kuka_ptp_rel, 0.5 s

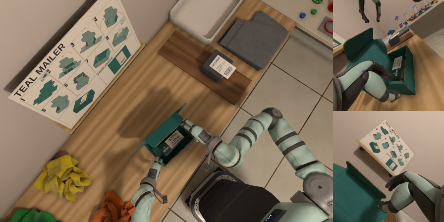R joints 71 38 -44 122 48 -116 108, 564 -56 269, 56 8 -82, 82 -1 57, 39, tips 13 14 104, 18 65 106, 4 66 106. L joints 59 61 -47 104 100 -55 11, 535 126 109, 0 -22 -97, -59 78 -18, 40, tips 13 -13 105, 17 -65 106, 2 -67 107. Torso joints 196. Base. Camera 526 97 1197, 15 -15 -98, -69 -72 0

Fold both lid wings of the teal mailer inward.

R: PTP_REL {A1 2.20, A2 6.36, A3 12.44, A4 -7.60, A5 32.17, A6 -6.12, A7 -2.06}
R: GRIP(39.6)
L: PTP_REL {A1 -0.90, A2 4.89, A3 2.48, A4 3.15, A5 -7.18, A6 5.40, A7 21.68}
L: GRIP(40.0)
L: SET_middle({middle_x 0.7, middle_y 0.6, middle_z -1.2})
